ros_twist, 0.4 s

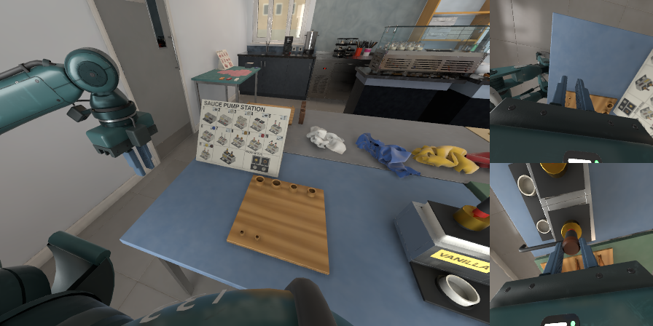R 492 -582 251, 0 0 -100, 100 -5 0, 31. L 327 352 260, 0 0 -100, 100 -4 0, 17. Base. Camera 111 26 519, 74 24 -63, 30 -95 0

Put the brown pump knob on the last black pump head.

right_twist: {linear: {x: 0.000, y: 0.000, z: -0.008}, angular: {x: 0.00, y: 0.00, z: 0.00}}
right_gripper: {position: 0.000}
left_twist: {linear: {x: 0.000, y: 0.000, z: 0.000}, angular: {x: 0.00, y: 0.00, z: 0.00}}
left_gripper: {position: 0.017}
cmd_vel: {linear: {x: 0.000, y: 0.000}, angular: {z: 0.000}}
